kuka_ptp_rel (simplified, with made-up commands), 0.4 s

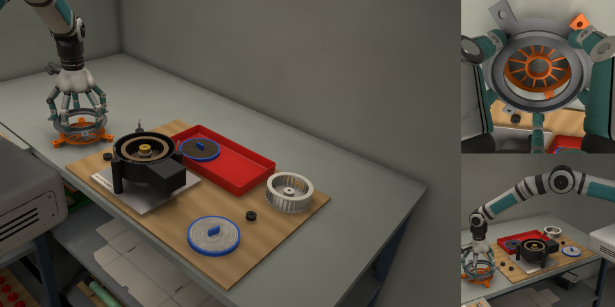R joints -41 72 54 0 53 89, 584 462 73, 0 -1 -100, 67 -74 1, 122, tips 0 -70 148, 65 -22 147, 40 55 147, -41 55 147, -66 -22 147. Torso joints 849. Base. Camera -59 -485 652, 71 46 -53, 58 -81 7

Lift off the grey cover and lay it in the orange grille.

PTP_REL {A1 0.07, A2 1.87, A3 -1.95, A4 0.36, A5 0.21, A6 -0.02}
GRIP(107.3)
